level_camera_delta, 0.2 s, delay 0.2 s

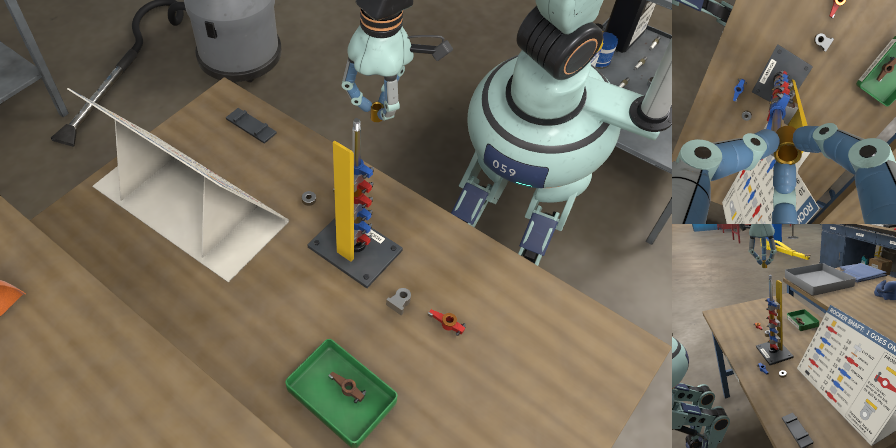R 50 751 790, 0 100 -1, -63 0 -77, 15, tips 0 -13 146, 15 8 146, -15 9 146. Base. Camera 1171, -2 80 60, 100 2 0

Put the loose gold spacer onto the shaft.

R468513517501500501485t500506497i488495495m511495495 B500500500
